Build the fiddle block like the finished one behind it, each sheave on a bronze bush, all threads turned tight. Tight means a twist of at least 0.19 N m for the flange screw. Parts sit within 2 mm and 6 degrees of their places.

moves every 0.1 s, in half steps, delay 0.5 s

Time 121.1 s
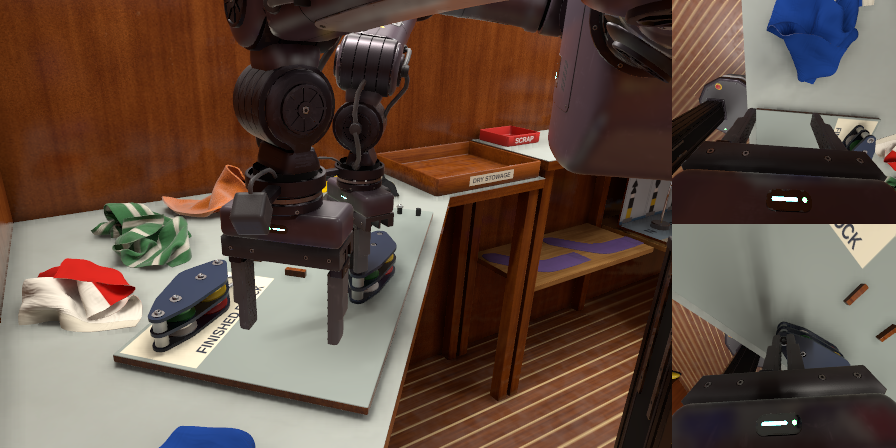C522 R508588420500600500471500596007e533491483 L489572354500600500404500528080e534489297

R502498499498614501500e500498500
R503498500498614501500e500504500
R503498500500612500500e499502496
R503498500500612500500e499502496
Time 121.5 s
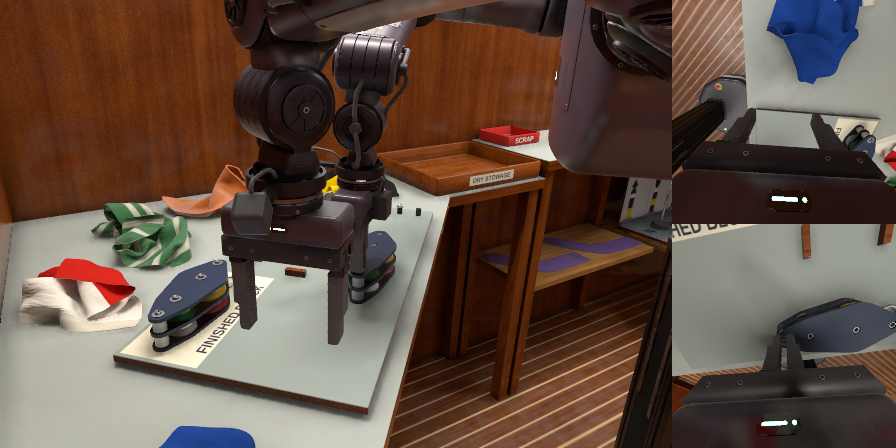C522 R508588420500600500554500584007e533491483 L489572354500600500404500528080e534489297

R502498499500614500500e499498496
R502498499500614500500e499498496
R501498502500614500500e500502503
R501498502498614501500
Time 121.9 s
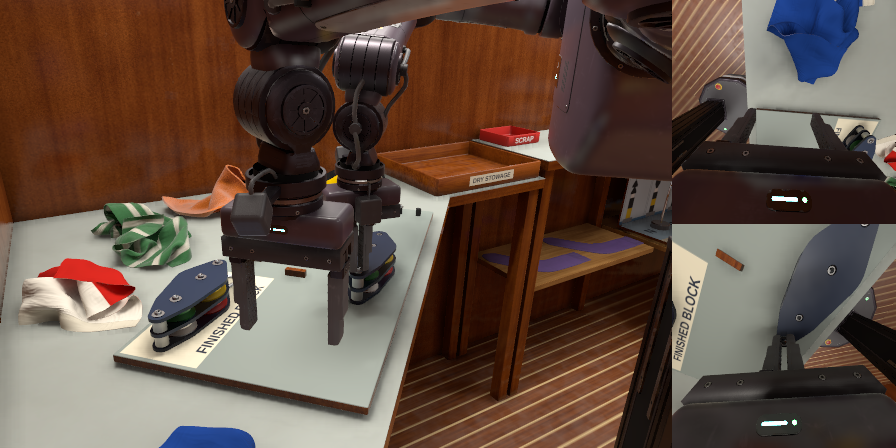C522 R508588420500600500599500512007e533491483 L489572354500600500404500528080e534489297

R501498502500604500515e499524508
R503498503500564500500
R503498503500524500500
hold
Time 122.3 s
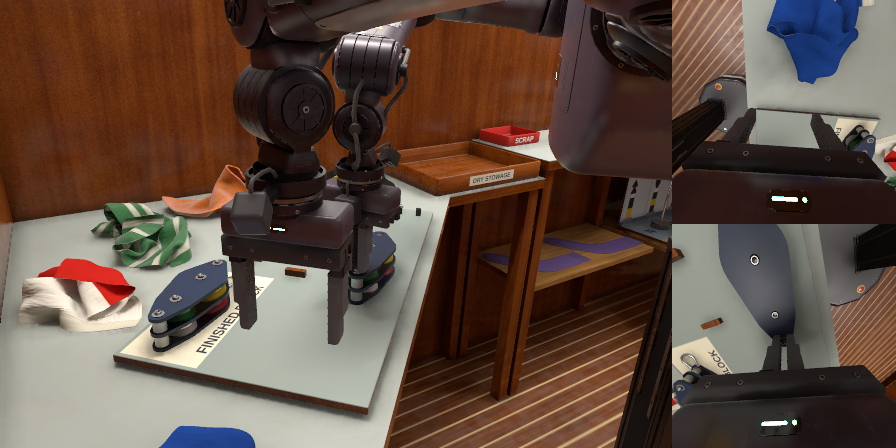C522 R508589420500600500566500425007e533491483 L489572354500600500404500528080e534489297

hold
hold
hold
hold
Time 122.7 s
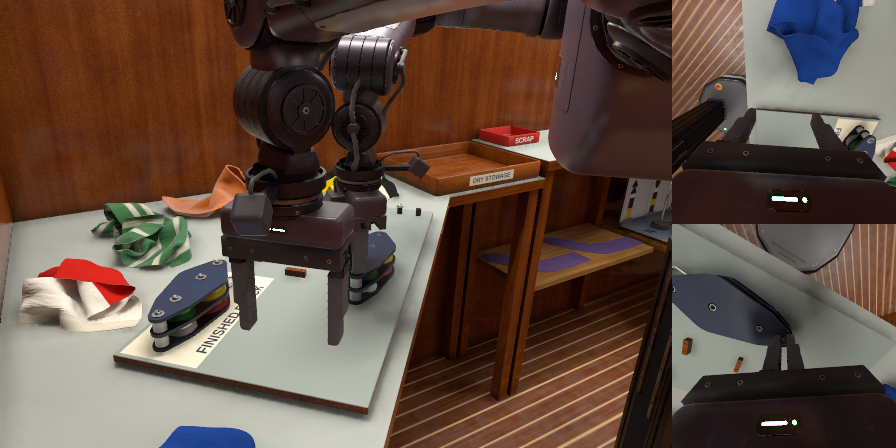C522 R508589419500600500521500402007e533494484 L489572354500600500404500528080e534489297

R503498500500450500500
R503498500498402501500e500472487
R503498500498386501500
R503498500500384500500
R501500502501384502500e502462480
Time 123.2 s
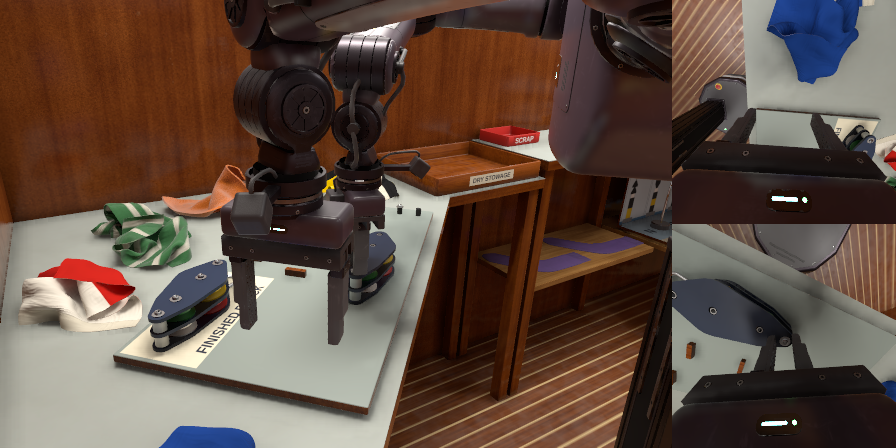C522 R508588420500600500520500402022e533494485 L489572354500600500404500528080e534489297

R501498502501386502500
R504498502500386500500
R504498502500386500500e505466481
R501498502498384501500
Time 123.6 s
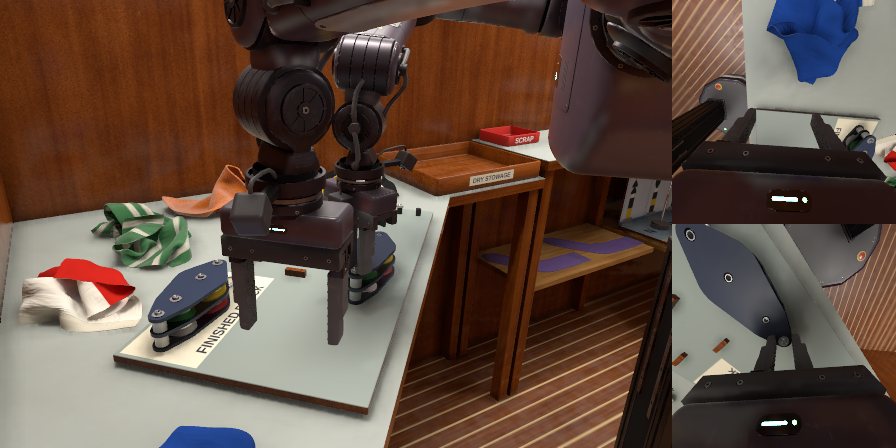C522 R508588420500600500579500438022e533488482 L489572354500600500404500528080e534489297

R501498502500386500500
R503498500500386500500e509464470
R501498502500386500500e506476479
R501498502500384500500e501494492
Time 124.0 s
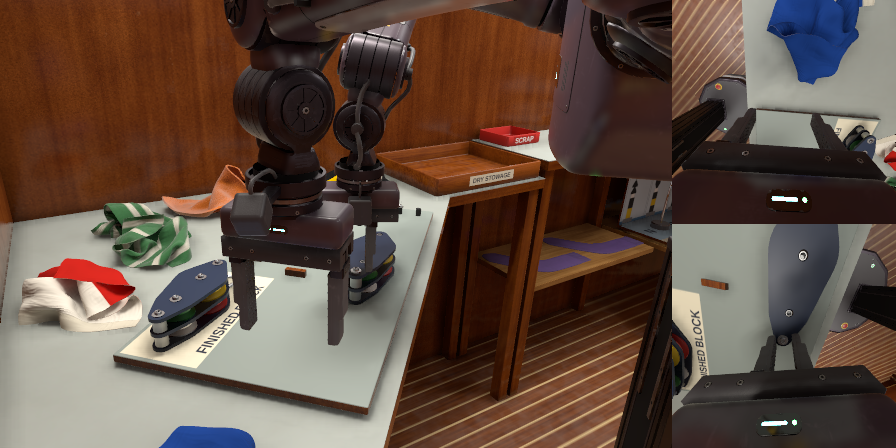C522 R508588420500600500598500522022e534479478 L489572354500600500404500528080e534489297

R501500502498384501500e501498494
R501500502498386501500e500500497
R503498500500386500500e498506501
R503498500500386500500e497506500
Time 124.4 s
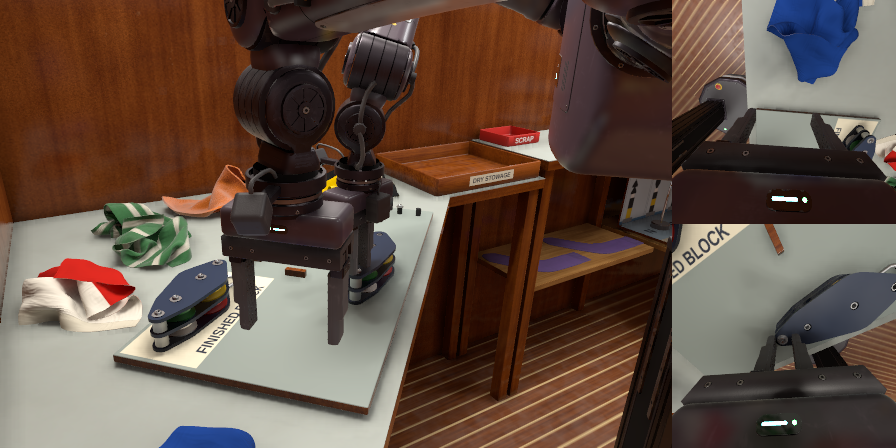C522 R508588420500600500546500589022e536473473 L489572354500600500404500528080e534489297

R503498500500384500500e501496494
R503498500500384500500e499500496
R503498500500386500500e498506501
R501500502498386501500e498504501
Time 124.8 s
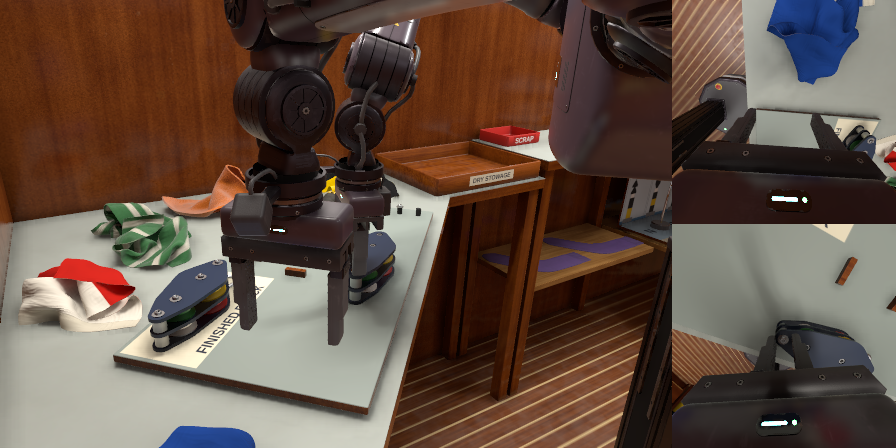C522 R508588420500600500460500592022e536472473 L489572354500600500404500528080e534489297

R501500502498384501500e499502498
R501498502500384500500e499502496
R504498502500386500500e499504498
R503498500500386500500
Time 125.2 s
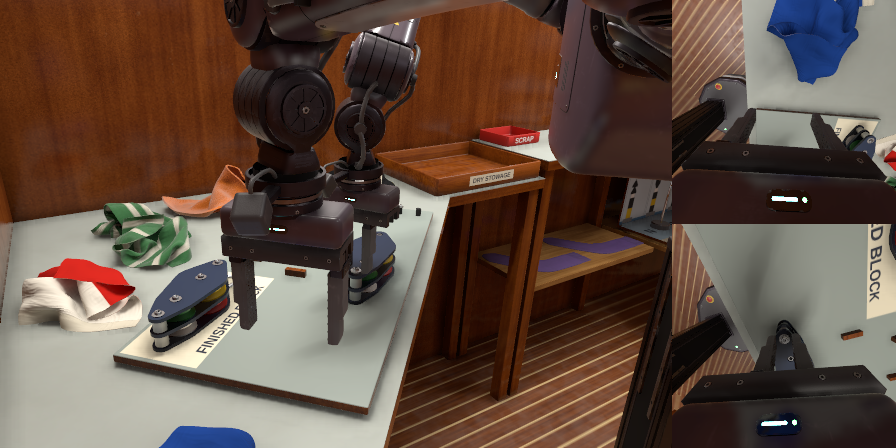C522 R508588419500600500404500528022e536472473 L489572354500600500404500528080e534489297

R503498500500392500478
R503498503501434502500
R504500502500478500500
R501500502
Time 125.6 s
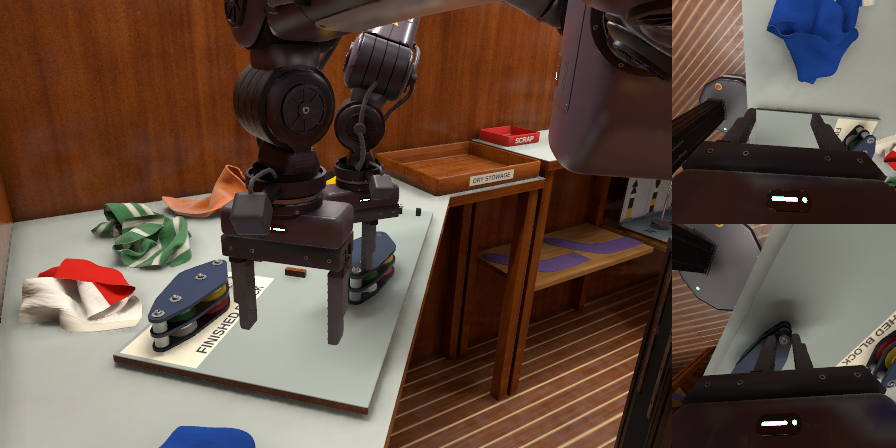C522 R508588420500600500418500443022e536472473 L489572354500600500404500528080e534489297

hold
hold
hold
hold
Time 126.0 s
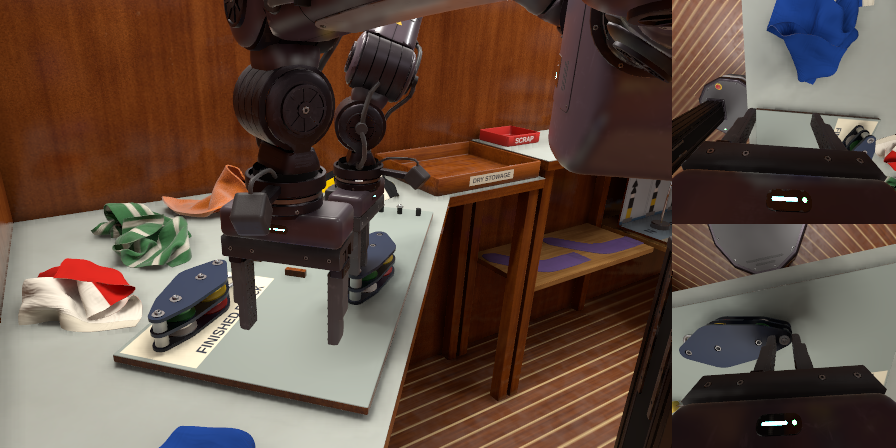C522 R508588420500600500466500406022e537468469 L489572354500600500404500528080e534489297

hold
hold
hold
R504498502
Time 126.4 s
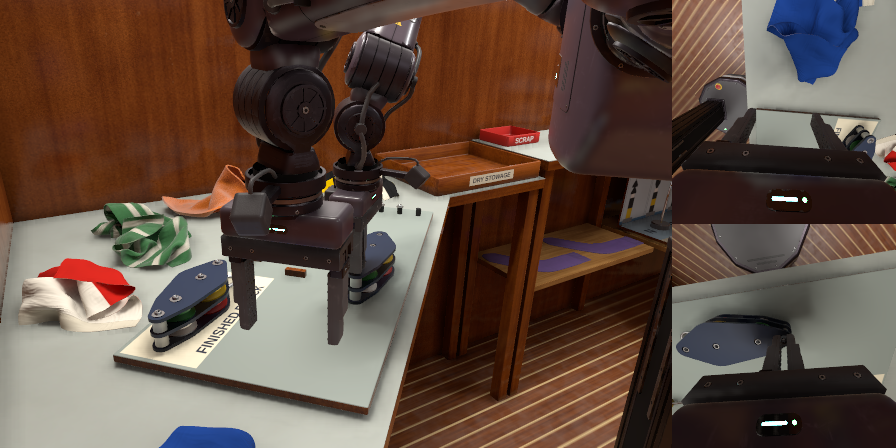C522 R508588419500600500466500406007e537469469 L489572354500600500404500528080e533489297

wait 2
R504498502500548500500
R504498502500598500500
R503498503500614500500
R503498503500616500500
R503498503500616500500
R503498500500614500500
R503498500500616500500
R503498500500616500500
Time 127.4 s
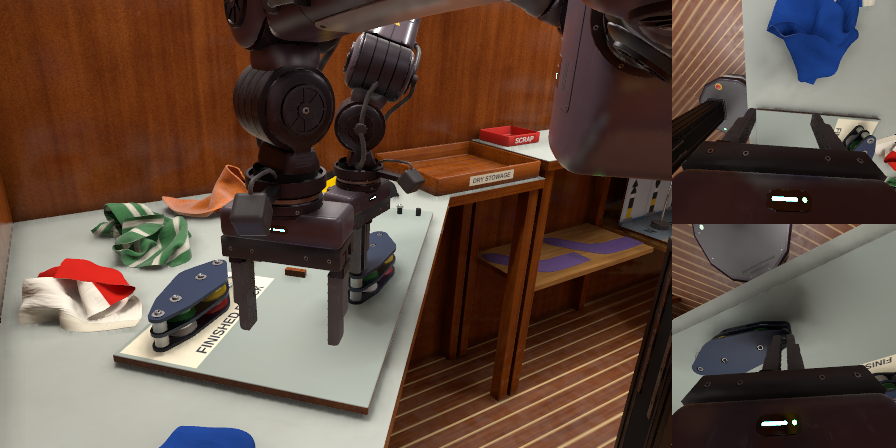C522 R508588419500600500427500432007e535474474 L489572354500600500404500528080e534489297

R503498500500614500500
R503498500500614500500
R503498500500616500500
R503498500500616500500e498516501
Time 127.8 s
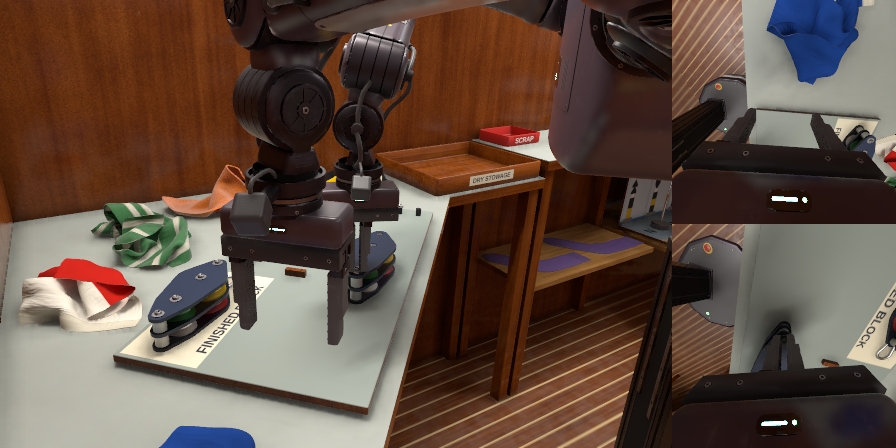C522 R508588420500600500401500514007e534482480 L489572354500600500404500528080e534489297

R503498500500616500500e500504503
R503498500500614500500e499502496
R503498500500614500500e499500496
R503498500500616500500e499502496
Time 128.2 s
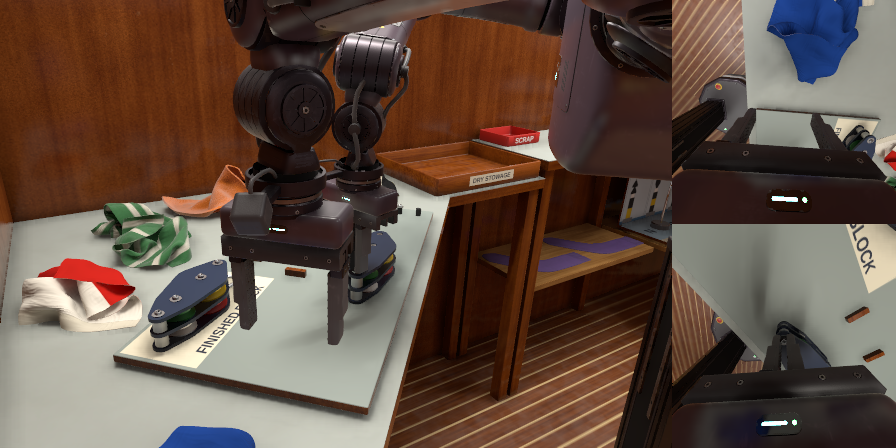C522 R508589420500600500448500585007e533491483 L489572354500600500404500528080e534489297

R503500500500616500500e499498496
R503500500500616500500e499502496
R503500500500614500500e499502496
R503500500500616500500e499502496
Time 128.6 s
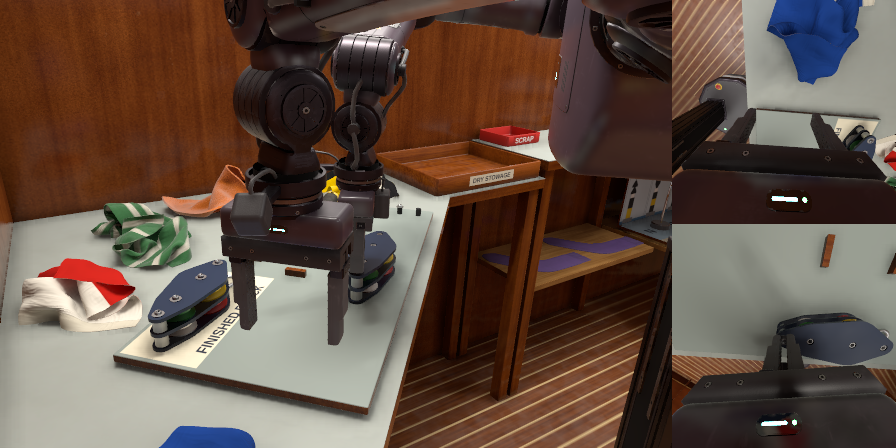C522 R508589420500600500533500595007e533491483 L489572354500600500404500528080e534489297

R503500500500616500500e499502496
R503500500500616500500e499502496
R502500499498616501500e500502500
R502500499498614501500e500500500
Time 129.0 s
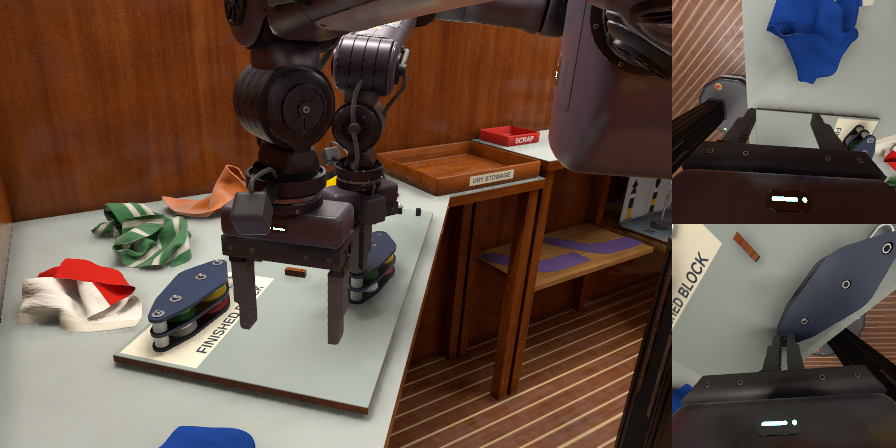C522 R508589420500600500594500534007e533491483 L489572354500600500404500528080e534489297

R500500500500614500500e499508498
R500500500500608500515
R501500502498568501500
hold
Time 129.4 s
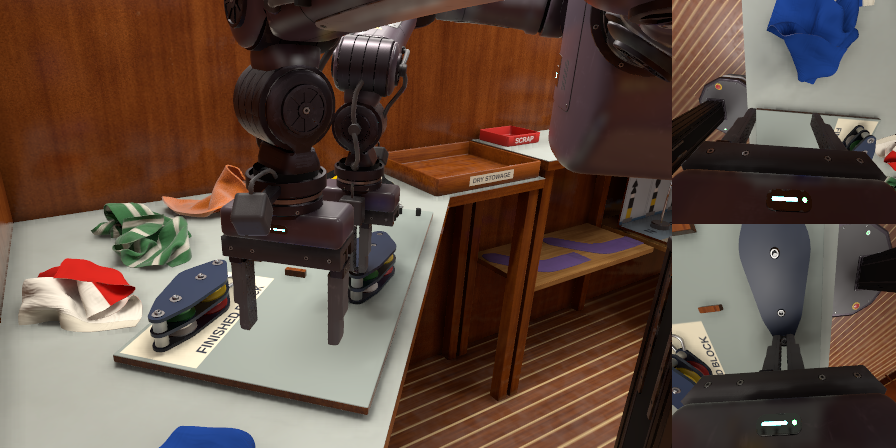C522 R508589420500600500586500449007e533491483 L489572354500600500404500528080e534489297

hold
hold
R503498500500500500500
hold
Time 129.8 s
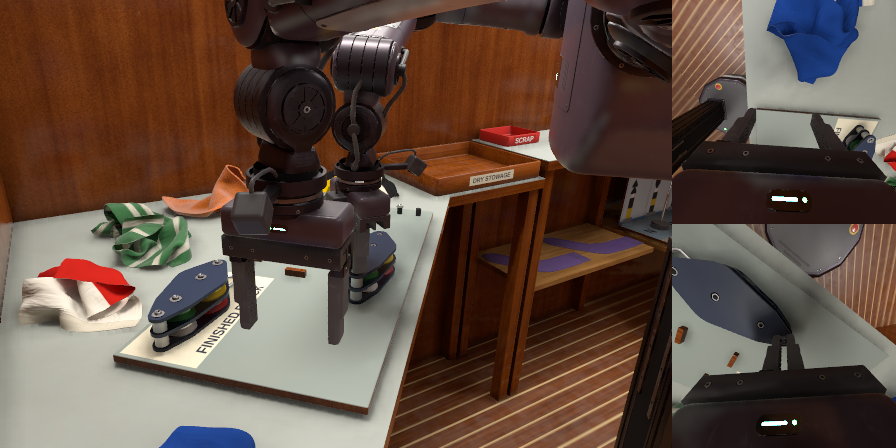C522 R508589420500600500523500403007e533494484 L489572354500600500404500528080e534489297

hold
hold
R504498502500450500500e499484493
R504498502500402500500
R501498502500386500500e500464482
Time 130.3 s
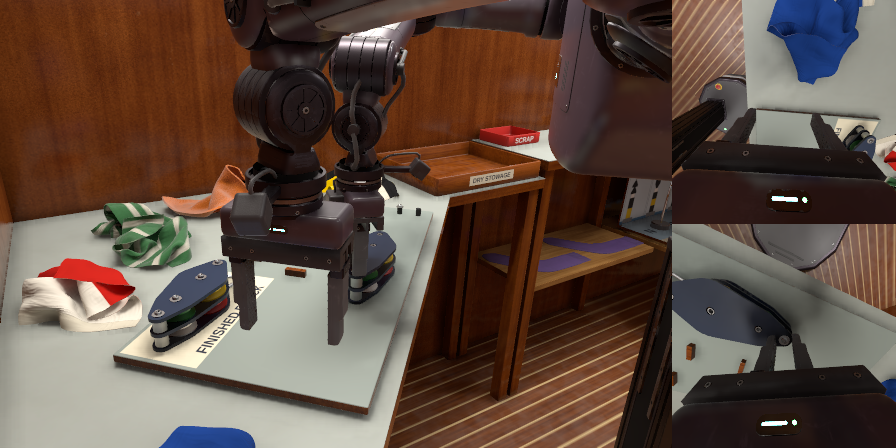C522 R508589420500600500518500402022e533494484 L489572354500600500404500528080e534489297

R501500502500384500500
R503498500500384500500
R503498500498386501500e503464482
R503498503498384501500
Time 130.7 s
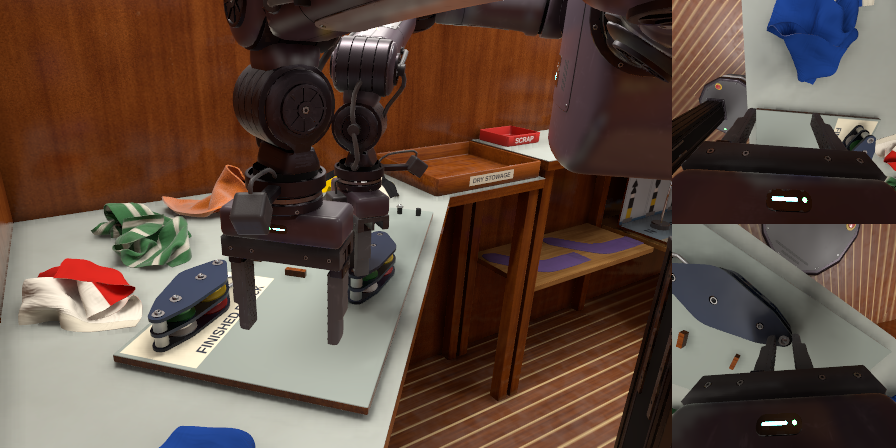C522 R508589420500600500553500415022e533491483 L489572354500600500404500528080e534489297

R503498503500384500500
R503498500500386500500e506466472
R503498500500386500500
R503498500500384503500
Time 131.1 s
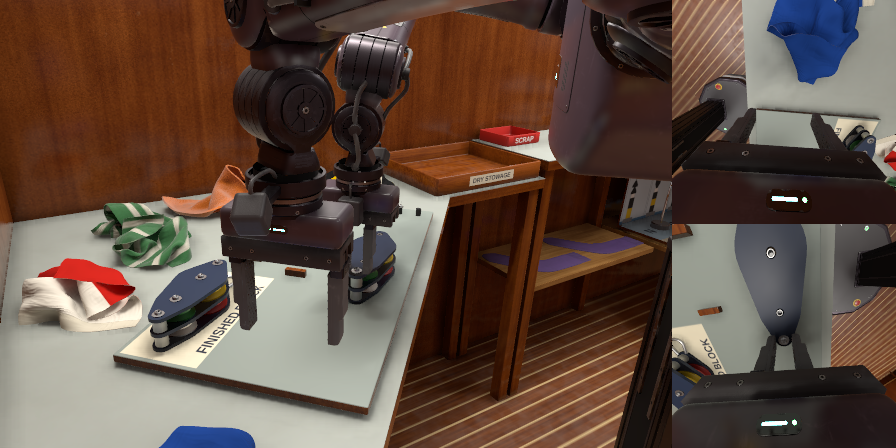C522 R508589420500600500599500487022e533483480 L489572354500600500404500528080e534489297

R503500500498384501500e504486486
R503500503500386500500e500500497
R503498503500386500500e499504498
R501498502500384500500e499504498
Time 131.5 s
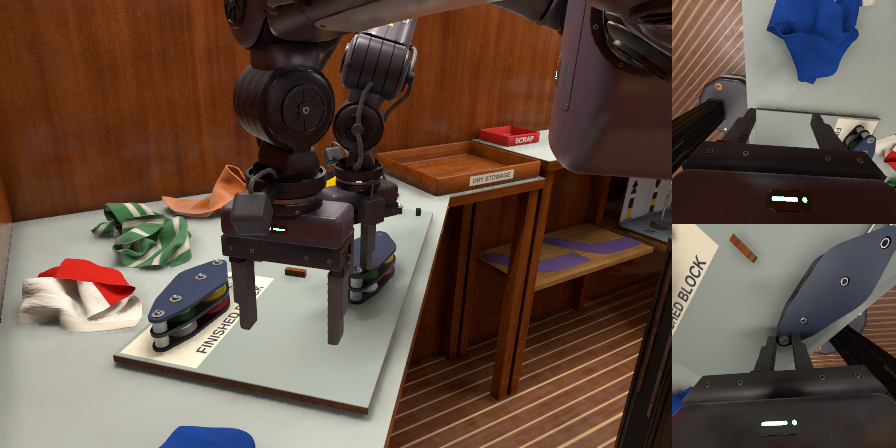C522 R508589420500600500573500568022e535475475 L489572354500600500404500528080e534489297

R503498500498384501500e499502496
R503498500498386501500e500500497
R501498502500386500500e497506500
R503500500500384500500e497506497
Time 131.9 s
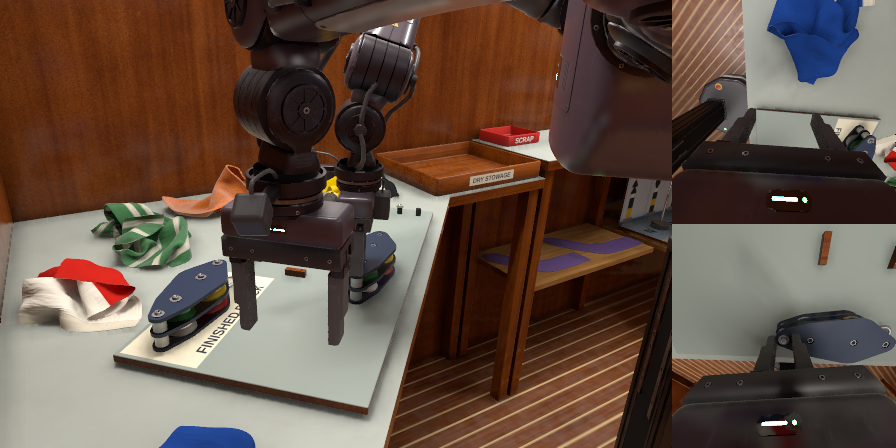C522 R508589420500600500493500600022e536473473 L489572354500600500404500528080e533489297

R503500500498384501500e501498494
R503498503500384500500e500500497
R503498503500384500500e497506500
R503498500500384500500e499504498
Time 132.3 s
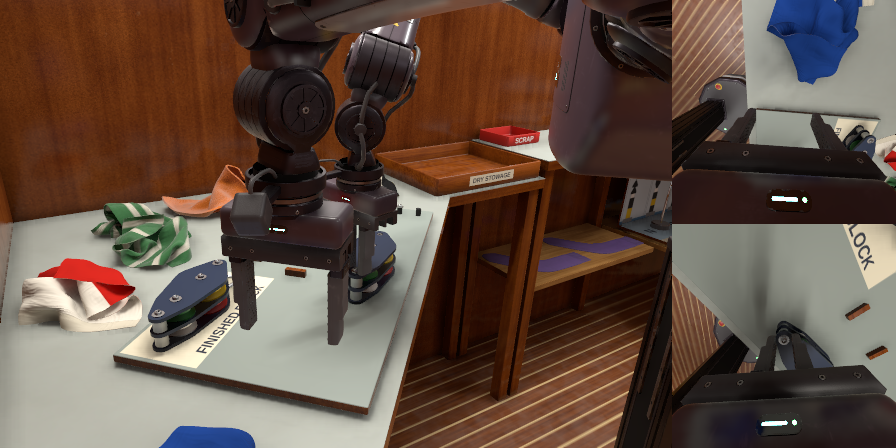C522 R508589420500600500419500558022e536473473 L489572354500600500404500528080e534489297

R503498500498386501500e501496492
R503498500498384501500
R501498502501392502478
R504500502501434502500
